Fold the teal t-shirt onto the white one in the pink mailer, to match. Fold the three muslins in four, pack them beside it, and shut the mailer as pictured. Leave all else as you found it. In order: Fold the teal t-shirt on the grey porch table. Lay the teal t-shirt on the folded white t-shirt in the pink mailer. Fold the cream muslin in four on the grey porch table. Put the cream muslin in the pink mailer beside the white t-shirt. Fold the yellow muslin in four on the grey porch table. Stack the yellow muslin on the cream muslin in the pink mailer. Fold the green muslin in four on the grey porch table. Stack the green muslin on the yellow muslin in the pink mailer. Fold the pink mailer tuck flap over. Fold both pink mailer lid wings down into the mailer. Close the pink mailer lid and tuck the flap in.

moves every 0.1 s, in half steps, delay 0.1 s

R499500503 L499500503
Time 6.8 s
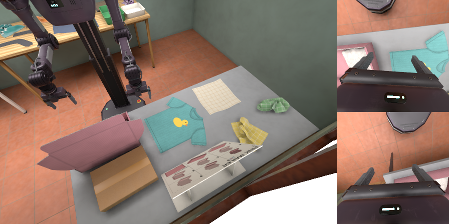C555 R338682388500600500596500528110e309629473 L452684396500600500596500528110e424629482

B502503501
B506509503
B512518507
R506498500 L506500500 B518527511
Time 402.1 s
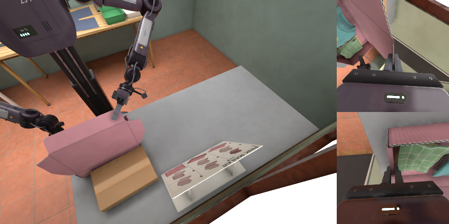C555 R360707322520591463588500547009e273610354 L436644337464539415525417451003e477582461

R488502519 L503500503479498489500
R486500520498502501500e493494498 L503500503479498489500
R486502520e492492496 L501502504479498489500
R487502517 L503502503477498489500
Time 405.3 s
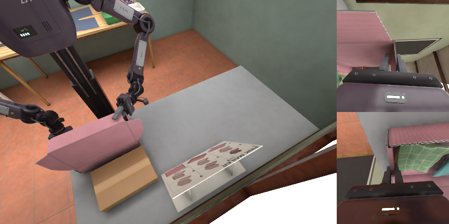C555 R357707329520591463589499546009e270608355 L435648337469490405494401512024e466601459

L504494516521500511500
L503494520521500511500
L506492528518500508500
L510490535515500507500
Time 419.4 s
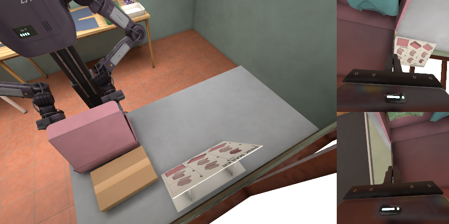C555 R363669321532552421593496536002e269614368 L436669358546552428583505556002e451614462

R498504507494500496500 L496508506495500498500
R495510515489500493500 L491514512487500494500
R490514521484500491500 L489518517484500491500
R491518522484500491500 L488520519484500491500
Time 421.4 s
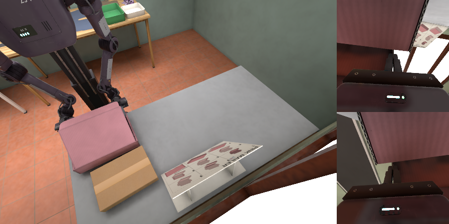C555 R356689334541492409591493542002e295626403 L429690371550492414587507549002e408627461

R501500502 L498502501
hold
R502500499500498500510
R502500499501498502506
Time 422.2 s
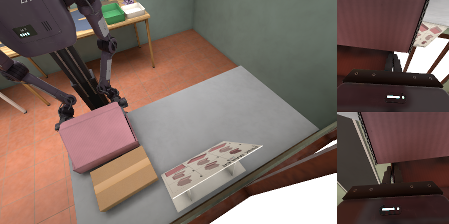C555 R356690334542492409591494542008e297626404 L429690371550492414586507550002e407627460

R496500501499498503500e493498498
R492500514
R487502528501498502500
R479504542e494490530
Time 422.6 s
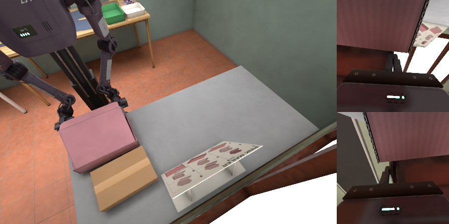C555 R355690336543492410590496543018e295626405 L429690371550492414586507550002e407627460

R473504548499500503503e497488537
R473500537501500502500e484486525
R468494518506498504506
R454482496515498507500
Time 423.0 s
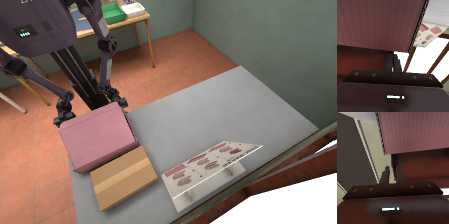C555 R349690345544494410590497544018e293624411 L429690371550492414587507550002e407627460

R441474483525496510500
R457468486528496513500
R483464495529498515500
R498460501527500516500
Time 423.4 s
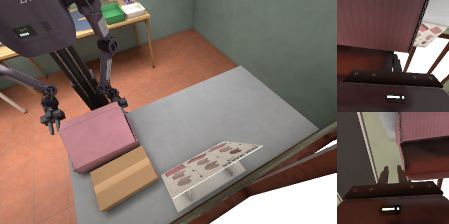C555 R339684342545515412589497545024e268614406 L429690371550492414586507550002e407627460

R501456502525498516500
R501458502527498516500
R502460499527500516500
R502464499525500516500
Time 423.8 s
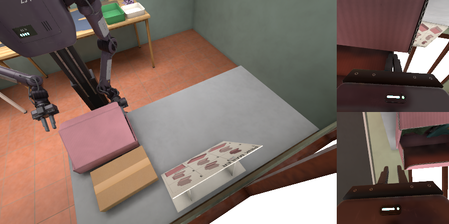C555 R339675343543538418589499546024e254602399 L429690371550492414587507550002e407627460

R502468499527500516500
R505478502527500516500
R510486505526500514500
R524490513528500513500
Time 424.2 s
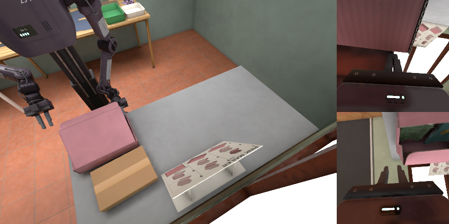C555 R340669343537559428589500546024e248595394 L429690371550492414587507550002e407627460

R544492520531500514500
R560494531530500517500e551562535
R571496536527500516500e580582550
R576498538526500512500e602584557
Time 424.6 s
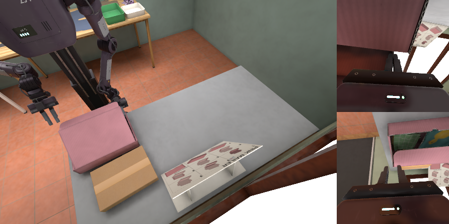C555 R350667348529577444589501546024e253602397 L429690371550492414586507550002e407627460

R574502539523500511500e615576554
R573510544521500510500e629558568
R575518549519500510500e638532592
R568522546514500508500e623506593
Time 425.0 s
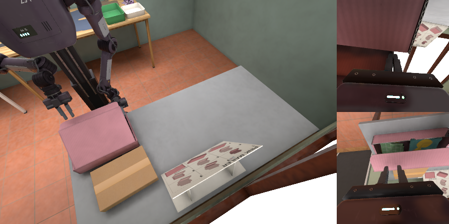C555 R366669358522588458589500546024e278618411 L429690371550492414587507550002e407627460

R554520538510500505500e596488576
R532514524e557486545
R512504509503500501500e521492518
Re505498502
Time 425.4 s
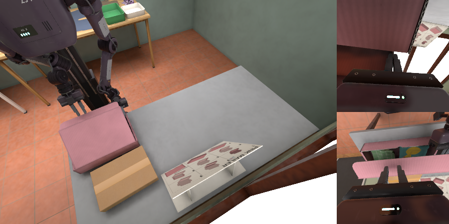C555 R377673365519591464589500546024e299617427 L429690371550492414587507550002e407627460

hold
hold
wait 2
R497502499
hold
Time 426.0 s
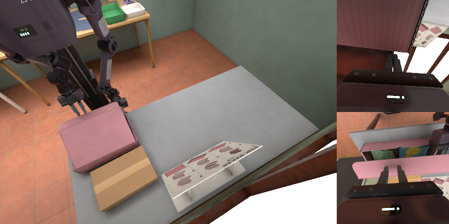C555 R376672365519591464589500546024e300617427 L429690371550492414587507550002e407627460

hold
R500506500
R499512498
R501514497
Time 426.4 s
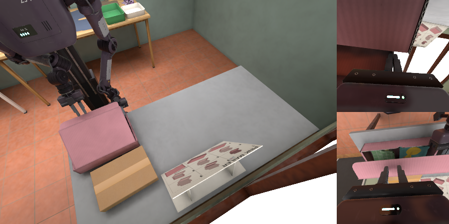C555 R376673365519591464589500546024e299617427 L429690371550492414586507550002e407627460

R501514497
R499512498
R499510498
hold
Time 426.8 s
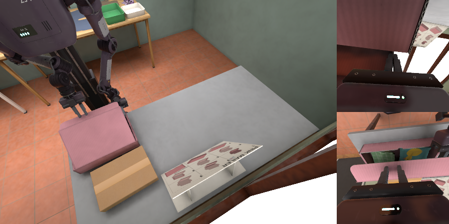C555 R377676364519591464589500546024e299618426 L429690371550492414586507550002e407627460

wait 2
L500500500500500500510
hold
L502500499502500499500e500498511
L502500499501502497515e500498513
